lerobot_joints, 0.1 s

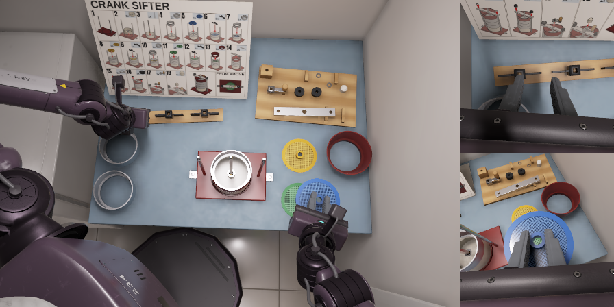R joints 90 52 -116 124 -24 -37 -70, 492 -71 233, 61 36 -70, 50 -87 -1, 20. L joints 57 93 -105 123 -30 -44 -36, 319 425 96, 31 28 -91, 67 -74 0, 36. Torso joints 908. Base. Camera 272 -22 1109, 16 18 -97, 75 -66 0
{"right_j1.pos": 90.5, "right_j2.pos": 51.8, "right_j3.pos": -116.0, "right_j4.pos": 124.4, "right_j5.pos": -24.4, "right_j6.pos": -37.5, "right_j7.pos": -69.9, "right_grip.pos": 18, "left_j1.pos": 56.5, "left_j2.pos": 93.3, "left_j3.pos": -104.7, "left_j4.pos": 123.5, "left_j5.pos": -30.4, "left_j6.pos": -44.0, "left_j7.pos": -36.2, "left_grip.pos": 33, "t1.pos": 907.9, "forward.pos": 0.0, "left.pos": 0.0, "turn_left.pos": 0.0}

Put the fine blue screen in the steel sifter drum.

{"right_j1.pos": 92.6, "right_j2.pos": 46.7, "right_j3.pos": -110.7, "right_j4.pos": 130.7, "right_j5.pos": -37.5, "right_j6.pos": -42.4, "right_j7.pos": -55.6, "right_grip.pos": 0, "left_j1.pos": 55.0, "left_j2.pos": 93.5, "left_j3.pos": -105.7, "left_j4.pos": 122.0, "left_j5.pos": -30.8, "left_j6.pos": -44.3, "left_j7.pos": -29.1, "left_grip.pos": 33, "t1.pos": 907.6, "forward.pos": 0.0, "left.pos": -0.1, "turn_left.pos": 0.0}
